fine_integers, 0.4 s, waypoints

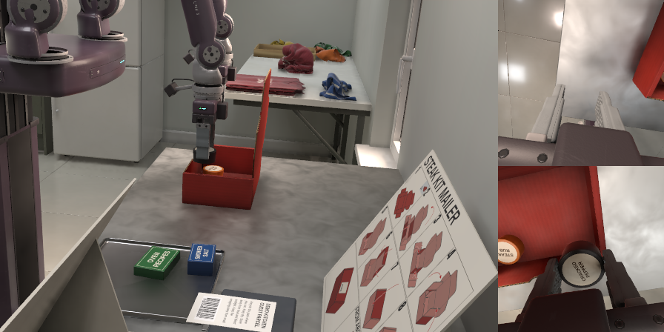R 399 -91 124, 0 -1 -100, 0 -100 1, 52. L 376 237 151, 0 1 -100, 0 -100 -1, 40. Base. Camera 611 -1359 526, -8 94 -32, 99 11 6
39943,-9099,12385,31316,-52,6,5242,37591,23732,15140,-31345,32,4,4003,0,0,0

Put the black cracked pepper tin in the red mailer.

39916,-6384,4608,31444,-53,-7,4448,37640,23753,15106,-31352,31,4,4003,13,11,2
